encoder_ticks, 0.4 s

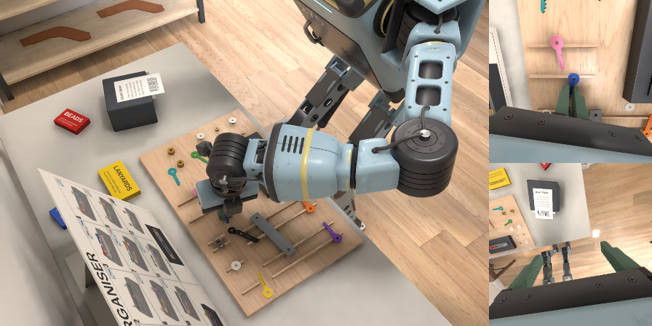R joints 161 48 -94 103 122 -108 59, 438 -249 339, 0 0 -100, 0 -100 0, 110. L joints 122 47 -99 94 95 -74 -58, 556 242 27, 1 -16 -99, -97 22 -5, 7. Torso joints 333. Base. Camera 800 732 860, -33 -54 -78, -84 55 -3
3880,2599,978,3217,3433,817,2715,110,3434,2587,927,3117,3132,1206,1392,7,333,0,0,2048

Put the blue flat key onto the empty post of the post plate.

3881,2599,978,3218,3433,817,2715,110,3445,2594,933,3131,3138,1192,1399,0,333,0,0,2048
